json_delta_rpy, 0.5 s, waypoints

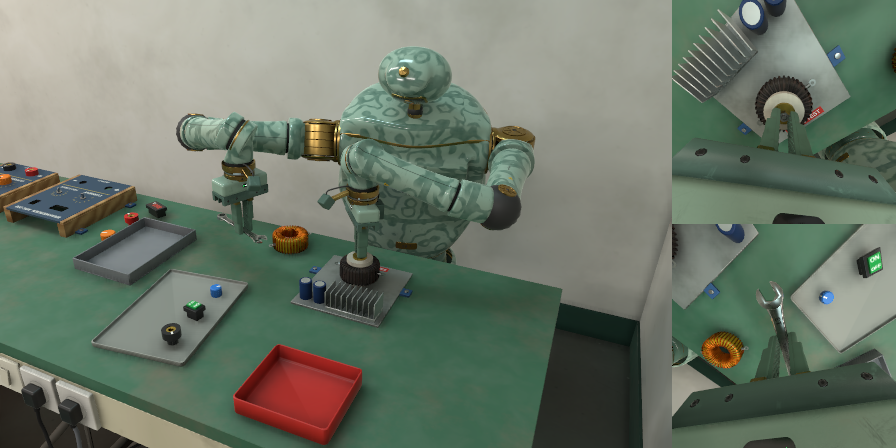R 499 -353 131, 0 0 -100, 77 -63 0, 13. L 480 -96 85, -1 -1 -100, -93 -35 1, 12. Base. Camera 1553 11 694, -88 -13 -45, -15 99 0

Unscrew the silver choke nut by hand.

{"right": {"position": {"x": 0.1, "y": -0.1, "z": 0.1}, "grip": 0.00}, "left": {"position": {"x": -0.2, "y": -0.7, "z": 0.3}, "rotation": {"roll": 0.0, "pitch": 0.1, "yaw": -0.5}, "grip": 0.20}, "base": {"forward": 0.0, "left": 0.1, "turn_left": 0.0}}
